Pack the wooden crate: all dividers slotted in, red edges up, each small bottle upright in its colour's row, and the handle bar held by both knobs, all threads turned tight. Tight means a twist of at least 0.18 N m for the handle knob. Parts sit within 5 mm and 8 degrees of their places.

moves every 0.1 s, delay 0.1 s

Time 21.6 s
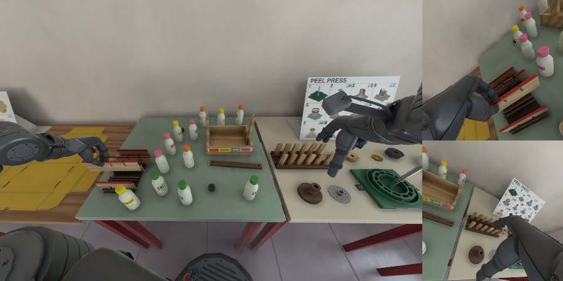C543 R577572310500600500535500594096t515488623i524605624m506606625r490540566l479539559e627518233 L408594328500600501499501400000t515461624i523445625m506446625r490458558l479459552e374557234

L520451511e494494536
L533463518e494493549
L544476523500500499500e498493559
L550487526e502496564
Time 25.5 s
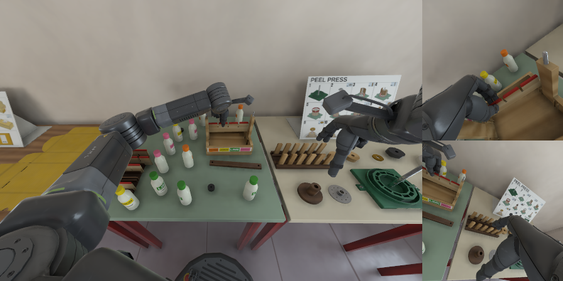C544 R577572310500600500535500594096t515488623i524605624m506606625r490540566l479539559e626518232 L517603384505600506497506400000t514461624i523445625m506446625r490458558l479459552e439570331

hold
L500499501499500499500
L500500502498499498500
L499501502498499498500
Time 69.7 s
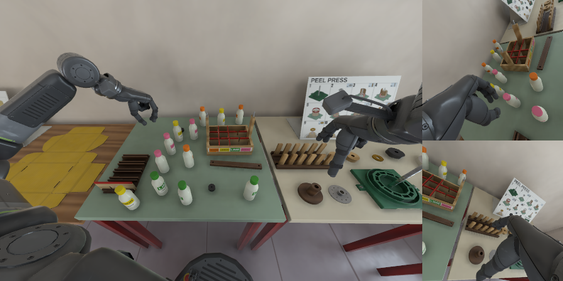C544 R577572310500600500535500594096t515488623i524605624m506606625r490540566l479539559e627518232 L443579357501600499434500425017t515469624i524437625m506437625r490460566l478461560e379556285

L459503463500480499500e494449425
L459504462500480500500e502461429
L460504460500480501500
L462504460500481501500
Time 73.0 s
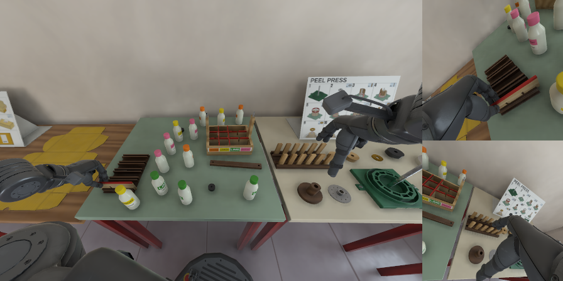C543 R577571310500600500535500594096t515488623i524605624m506606625r490540566l479539559e627518233 L403617318500600500498500400001t515463625i524447626m507447626r490460566l478461560e378537226

Lt501492497r500500497l501500497
L501498501t501492497i499503499m500504498r500500497
L501489500t501493498r500500497l501499497
L501480500r500500497
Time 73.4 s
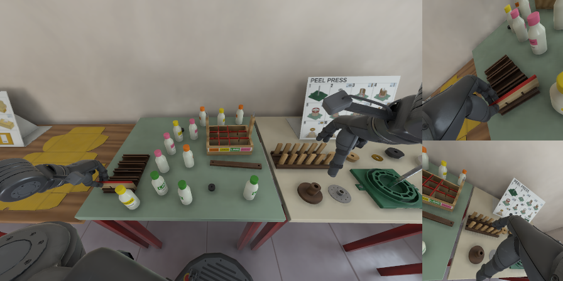C543 R577571310500600500535500594096t515488623i524605624m506606625r490540566l479539559e627518233 L403616318500600500498500400000t515461624i524446625m507446625r490460563l479461556e379536225

L502475500e506489493
L502477501r500500497l500500498
L501485501
hold
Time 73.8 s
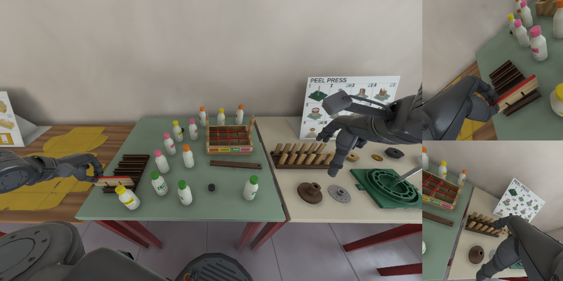C543 R577571310500600500535500594096t515488623i524605624m506606625r490540566l479539559e627518233 L403608318500600500498500400000t515462624i523446625m507447625r491460560l479460554e381533223

Lr499499499l500499499
hold
R502498501t500503501i500494501m500497500
R506492498t500508501i500489501m500492500 Lr500499499
R511485493500499500500t500512501i500486500m500488500
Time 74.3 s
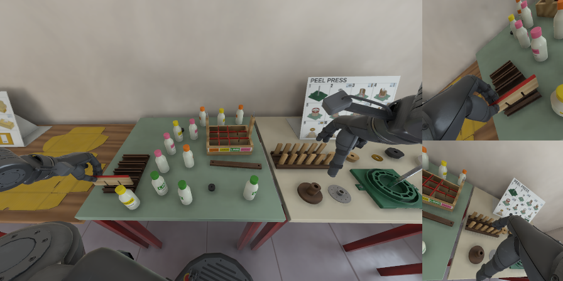C543 R577571310500600500535500594096t515490624i524601625m506604625r490540566l479539559e627518232 L403608318500600500498500400000t515462624i523446625m507447625r490459558l478459553e381532223

R523485484500498500500t500512500i500488500m500488500
R534490476500497500500t500511500i500488500m500488500
R541494472500497500500t500512500i500487500m500488500e518526453
R542494471499496500500t500514500i500488500m500488500e514528454
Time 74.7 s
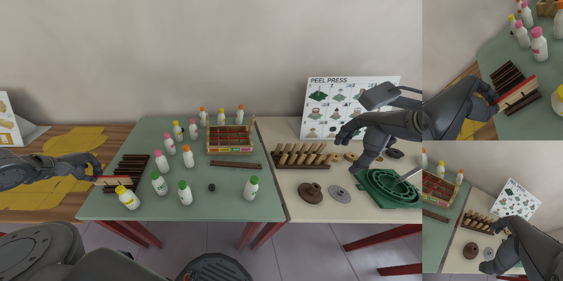C543 R587566302500600501532499595066t515505624i524584625m506588625r490540566l479539559e633525217 L403608318500600500498500400000t515462624i523446625m507447625r490458558l478459553e381532223

R540493472499496500500t500512500i500495500m500488500e511530456
R537494475499497500500t500510500i500495500m500493500
R529498480500498500500t500502500m500495500
R520501487500498500500t500503500m500497500
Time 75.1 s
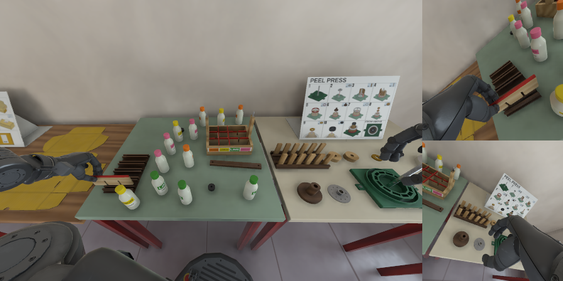C543 R603563291500600500528500596040t515520624i524574625m506575625r490540566l479539559e637537202 L403607318500600500498500400000t515462624i523446625m507447625r490458558l478459553e381532223

R510501494t500504499i500498499m500497499
Rt500501500i500499500m500499500
Rt500503500i500498500m500498500
R500500502t500499500i500501500m500500501
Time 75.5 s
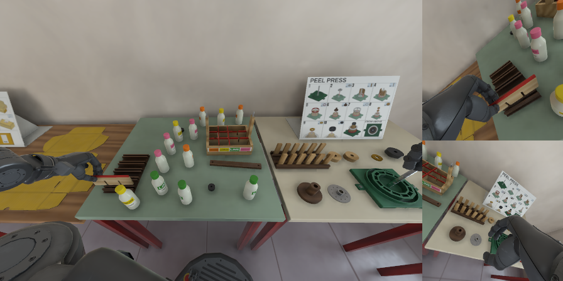C543 R606564288500600500526500597035t515522624i524571625m506572625r490540566l479539559e637540199 L403607318500600500498500400000t515462624i523446625m507447625r490458558l478459553e381532223

Ri500501500
Rm500501500
R501500501
R501500502
hold
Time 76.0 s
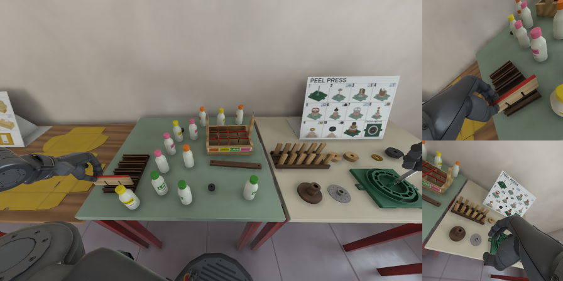C543 R606564289500600500526500597036t515521624i524572625m506573625r490540566l479539559e637540199 L403608318500600500498500400000t515462624i523446625m507447625r490458558l478459553e381532223

Lt500493498r500499499l500500499
R501500501
hold
B501502495
B503508484
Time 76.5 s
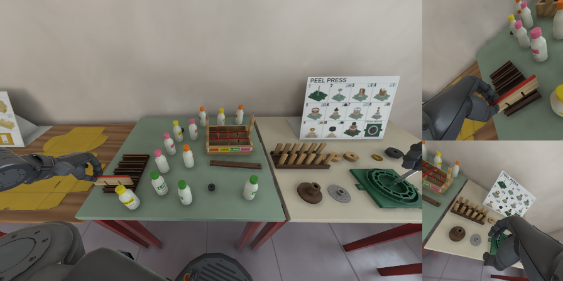C543 R607564289500600500526500597036t515521624i524572625m506573625r490540566l479539559e637540200 L403607318500600500498500400000t515462624i523446625m507447625r490458557l478459552e381532223

B506513472
R498499503 B506514471
B504508482
hold
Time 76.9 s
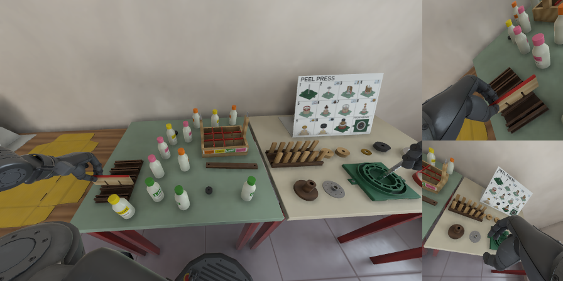C543 R607564289500600500526500597036t515521624i524572625m506573625r490540566l479539559e638540200 L403608318500600500498500400000t515462624i523446625m507447625r490458557l478459552e382533222

hold
hold
hold
hold
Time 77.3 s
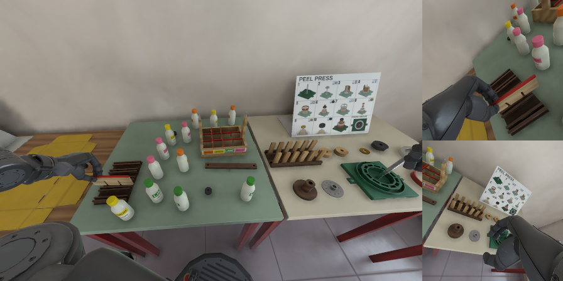C543 R606564289500600501526499597036t515521624i524572625m506573625r490540566l479539559e636540200 L402607318500600501498501400000t515462624i523446625m507447625r490458557l478459552e380532224

hold
hold
hold
hold
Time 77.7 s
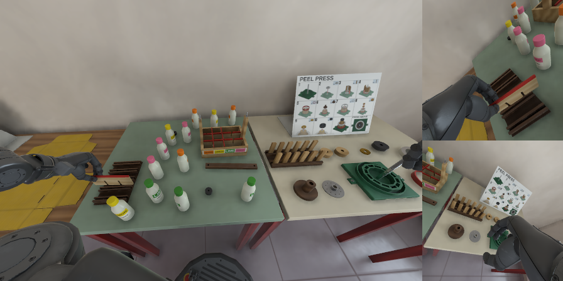C543 R607564289500600500526500597036t515521624i524572625m506573625r490540566l479539559e637540199 L403608318500600500498500400000t515462624i523446625m507447625r490458557l478459552e381532223

L501486501
L501471501
L500456501e509489488
L502447501e506500487
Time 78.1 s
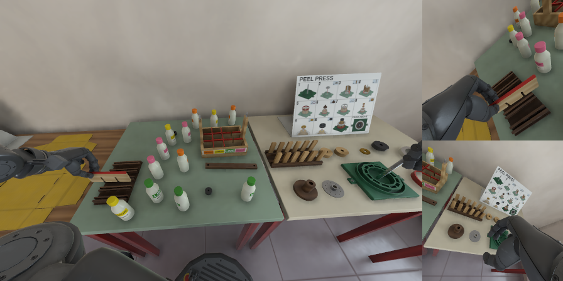C543 R607564289500600500526500597036t515521624i524572625m506573625r490540566l479539559e637540199 L403597318500600500498500400000t515462624i523446625m507447625r490458557l478459552e383529220

L511445504500503500500e495519496
L521449507499507499500e485531512
L535464513499511499500e480527531
L547480517499515499500e482514544
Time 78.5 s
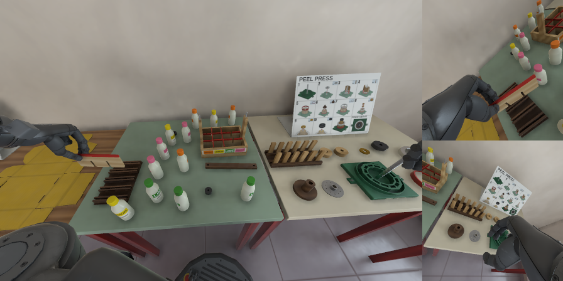C543 R607564289500600500526500597036t515521624i524572625m506573625r490540566l479539559e637540200 L410577321500600500490500401000t515462624i523446625m507447625r490458557l478459552e379538225

L554492520499517500500
L556498520498517499500
L557500519499517499500
L557500519499518499500
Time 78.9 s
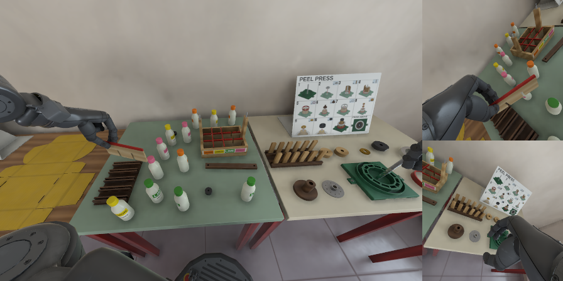C543 R607564289500600500526500597036t515521624i524572625m506573625r490540566l479539559e637540199 L433575328500600498466498406000t515462624i523446625m507447625r490458557l478459552e374539248

L556500520499518499500
L555500523499517498500
L555499525500517498500
L554499526500518498500
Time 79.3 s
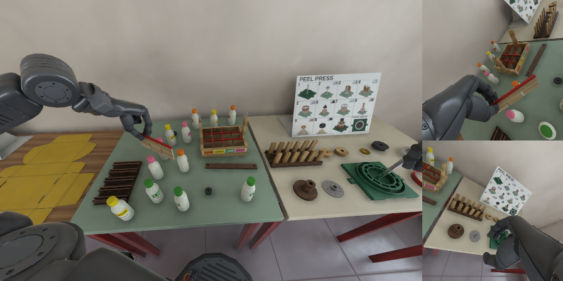C543 R606564288500600500526500597036t515521624i524572625m506573625r490540566l479539559e637540199 L456575336501600497444498417000t515462624i523446625m507447625r490458557l478459552e377553281

L554500527499518498500
L553500528499518499500
L552499530500518499500
L551499531500518499500
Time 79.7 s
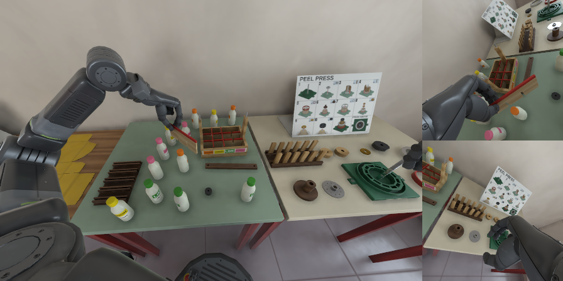C543 R606564288500600500526500597036t515521624i524572625m506573625r490540566l479539559e637540199 L475575346502600495426498432000t515462624i523446625m507447625r490458557l478459552e392568304

L548499532500517498500
L546500534500517498500t499492498
L545500536501518498500
L545500538501518498500
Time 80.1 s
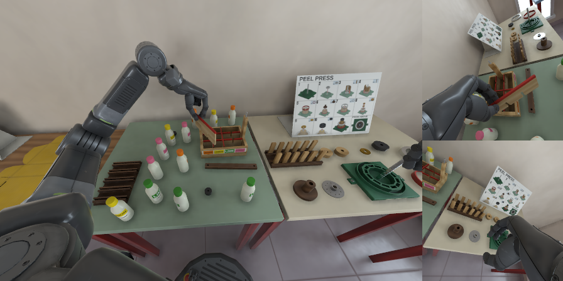C543 R606564288500600500526500597036t515521624i524572625m506573625r490540566l479539559e637540199 L497575362503600493410499456000t514461624i523446625m507447625r490458557l478459552e419573324

L544500539501517498500
L543502539500517497500
L542508539500517497500
L539517536501515498500
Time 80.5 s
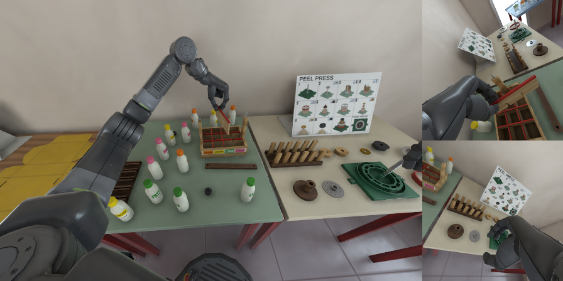C544 R606564288500600500526500597036t515521624i524572625m506573625r490540566l479539559e637540199 L513576376503600491403501477000t514461624i523446625m507446625r490458557l478459552e437570331

L533529530501513498500
L525540524501510498500
L515545516501506498500
L506543509502503499500
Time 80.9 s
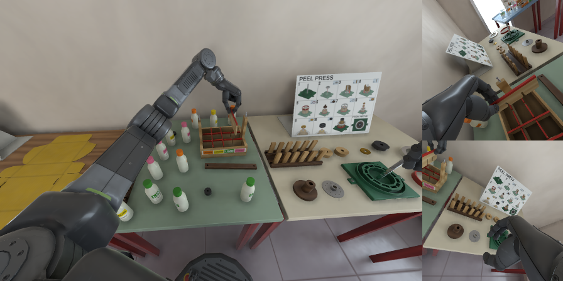C544 R606564288500600500526500597036t515521624i524572625m506573625r490540566l479539559e636540198 L527592388504599490400503496000t514461624i523446625m507446625r490458557l478459552e461566332

L500532505
L498519502
L498507500
hold
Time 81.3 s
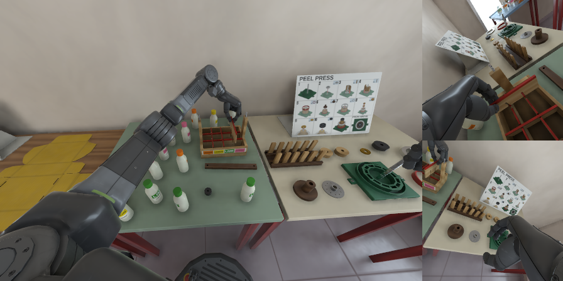C544 R606564288500600500526500597036t515521624i524572625m506573625r490540566l479539559e636540198 L527602389504600492400504497000t514461624i523446625m507446625r490458557l478459552e462570331

L499499499
hold
hold
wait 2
L498499499
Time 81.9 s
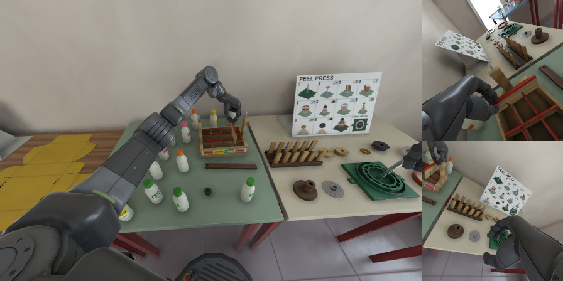C544 R606564288500600500526500597036t515521624i524572625m506573625r490540566l479539559e636540198 L527602389504600492400504496000t514461624i523446625m507446625r490458557l478459552e462571331

L497498498
hold
hold
hold
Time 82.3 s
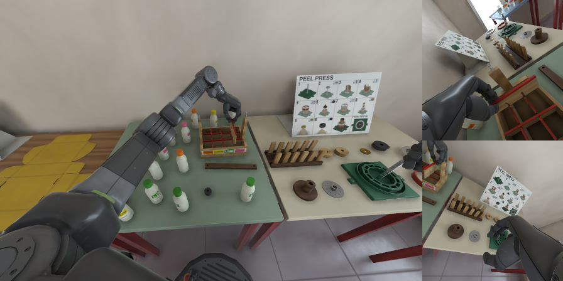C544 R606564288500600500526500597036t515521624i524572625m506573625r490540566l479539559e636540198 L527602389504600492400504496000t514461624i523446625m507446625r490458557l478459552e461571331

L498501500
L498502500500499500500
L498504500
L498505500
L498505499501500500500t501492497i500503499e494502500
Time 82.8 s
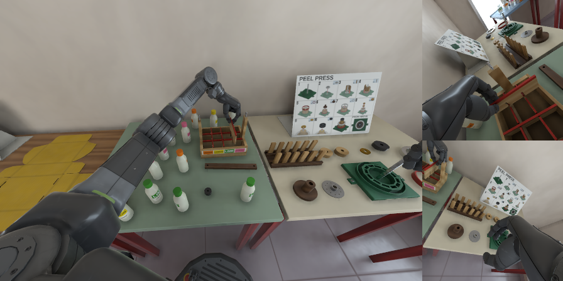C544 R606564288500600500526500597036t515521624i524572625m506573625r490540566l479539559e636540198 L527603389504600492400504495000t514461624i523446625m507446625r490458557l478459552e461572331

L499503498502500500500e492503500
L498501498503500500500e492505499
L499500497503500500500
L499501498
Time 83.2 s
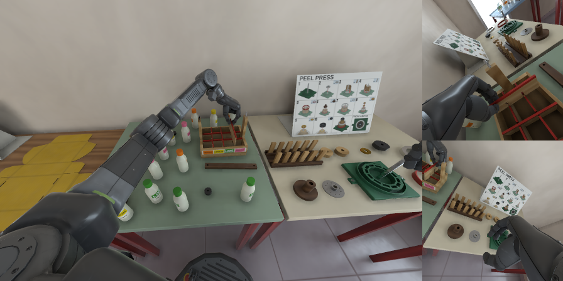C544 R606564288500600500526500597036t515521624i524572625m506573625r490540566l479539559e636540198 L527604389504600495400504495000t515461624i524446625m507446625r490458557l478459552e458573331

L499502499
L499502499
L499502499
hold
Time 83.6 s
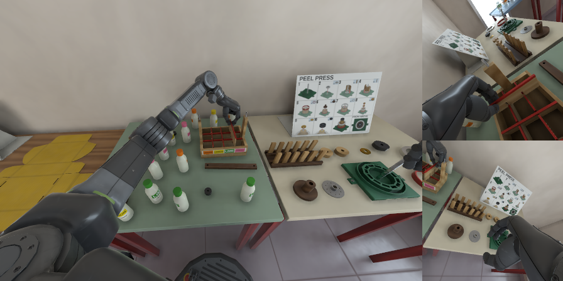C544 R606564288500600500526500597036t515521624i524572625m506573625r490540566l479539559e636540198 L526606388504600496400504495000t515461624i524446625m507446625r490458557l478459552e457575331

hold
hold
L499495498
L499491498
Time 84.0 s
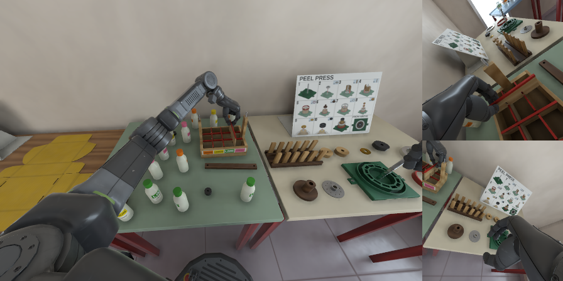C544 R606564288500600500526500597036t515521624i524572625m506573625r490540566l479539559e636540198 L526606388504600496400504495000t514461624i524446625m507446625r490458557l478459552e457575331

L499488500
L499488501
hold
hold
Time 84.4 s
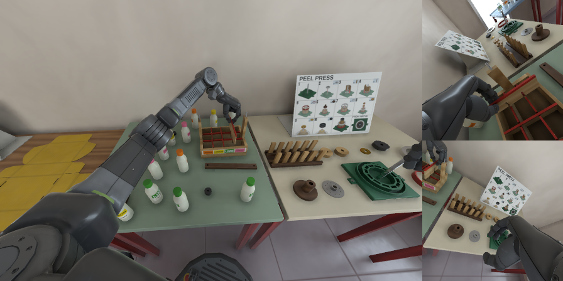C544 R606564288500600500526500597036t515521624i524572625m506573625r490540566l479539559e636540198 L527602389504600496400504495000t515461624i524446625m507446625r490458557l478459552e458573331

L498499500
hold
hold
L499500499499500499500
L498502500498500498500
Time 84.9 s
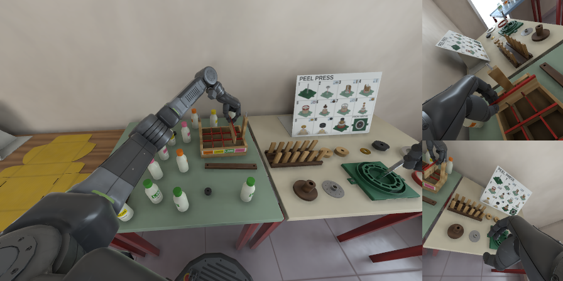C544 R606564288500600500526500597036t515521624i524572625m506573625r490540566l479539559e636540198 L526602389504600496400504495000t515461624i524446625m507446625r490458557l478459552e458572331

L498504500498500498500
L498505500
L499504499501500500500
L499502499
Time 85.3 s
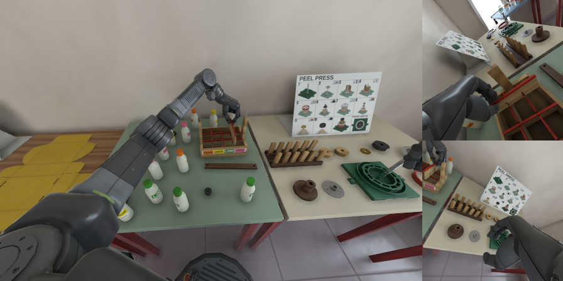C544 R606564288500600500526500597036t515521624i524572625m506573625r490540566l479539559e636540198 L526604389506600494400505495000t515461624i524446625m507446625r490458557l478459552e458574331

L499501498503500500500
L499501498503500500500
L499501498502500500500
L499501499501500500500
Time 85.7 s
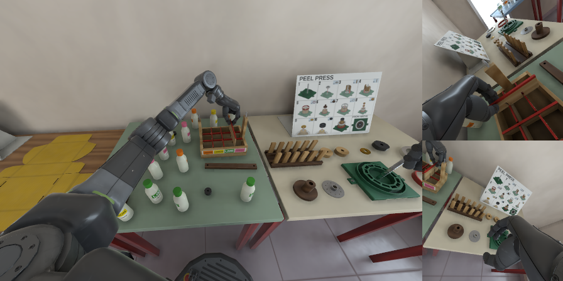C544 R606564288500600500526500597036t515521624i524572625m506573625r490540566l479539559e636540198 L526605389505600497400505496000t515461624i524446625m507446625r490458557l478459552e456575331

L499502499
L499502499
hold
hold
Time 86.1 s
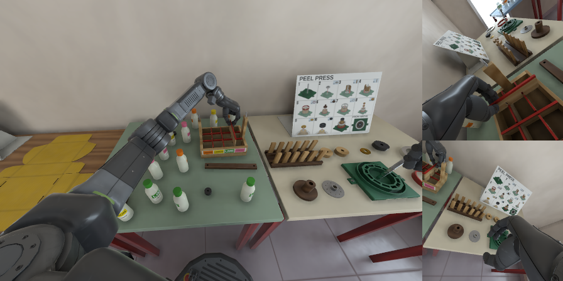C544 R606564288500600500526500597036t515521624i524572625m506573625r490540566l479539559e636540198 L527606388505600498400505496000t515461624i524446625m507446625r490458557l478459552e456576331

Lt502492497
hold
L498500499
L498505500
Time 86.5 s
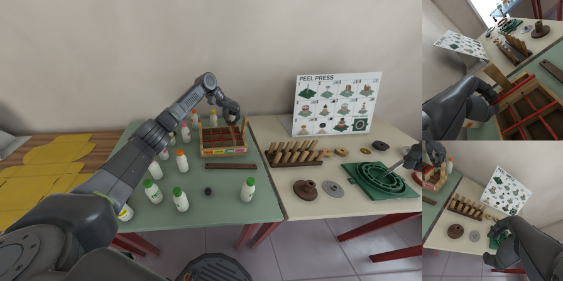C544 R606564288500600500526500597036t515521624i524572625m506573625r490540566l479539559e636540198 L526606388505600498400505496000t515461624i524446625m507446625r490458557l478459552e456576331

L499510500499500500500
L500511499
L500510499
L499512499
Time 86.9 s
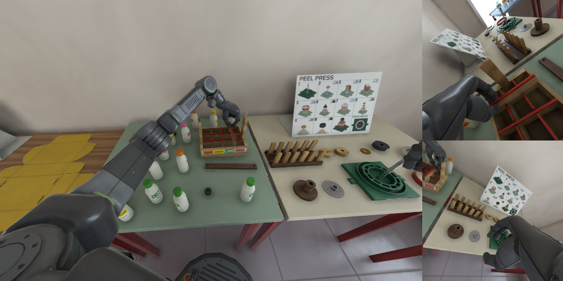C544 R606564288500600500526500597036t515521624i524572625m506573625r490540566l479539559e636540198 L527610388505600497400505496000t515461624i524446625m507446625r490458557l478459552e456577330

L498514499
L499514499
L499512500t501494499m499503499
L499507500t500498500i500501500m500501500
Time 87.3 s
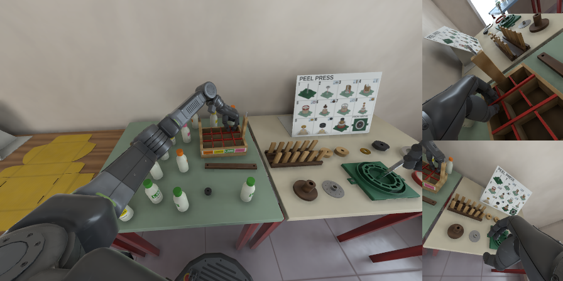C544 R606564288500600500526500597036t515521624i524572625m506573625r490540566l479539559e636540198 L527616388505600497400505496000t515461624i524446625m507446625r490458557l478459552e457580330

Lt500501500i500499500m500499500
Li500498500m500499500
L498497499t500502500i500498500m500498500
L498486499t500502500i500497500m500497500
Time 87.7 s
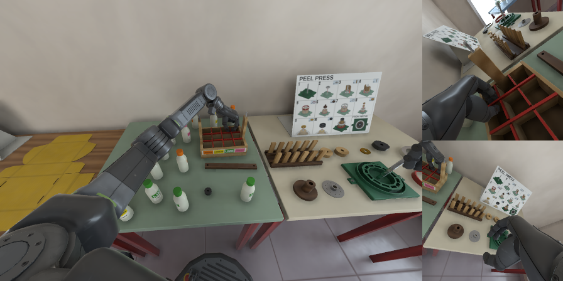C544 R606564288500600500526500597036t515521624i524572625m506573625r490540566l479539559e636540199 L526617389505600497400505496003t515463624i524444625m507445626r490458557l478459552e457581329

L497472497t500506500i500494500m500493500r500501501l500500501
L494458492500497500500t500504500r500502503l500500503
L490451485500494500500t500501500i500499500m500498500r500502506l500501503e476488503
L482454476500489500500t500505500i500495500m500495500l501503504
